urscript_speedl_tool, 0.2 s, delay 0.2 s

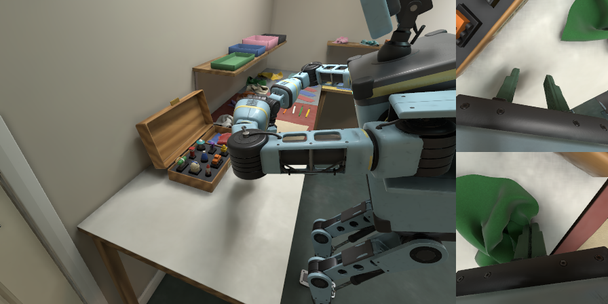R 199 580 949, 0 100 -1, -27 1 96, 2. L 106 496 744, 0 100 0, 97 0 24, 43. Base. Camera 1374, 1 55 84, 100 -3 0

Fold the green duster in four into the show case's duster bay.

speedl(in_tool([-0.019, 0.020, -0.041, 0.01, 0.00, -0.32]), a=5) # right
rq_move(255) # right
speedl(in_tool([0.109, 0.095, 0.018, 0.00, 0.00, 0.00]), a=5) # left
rq_move(156) # left
set_base([0.000, 0.000, 0.00])
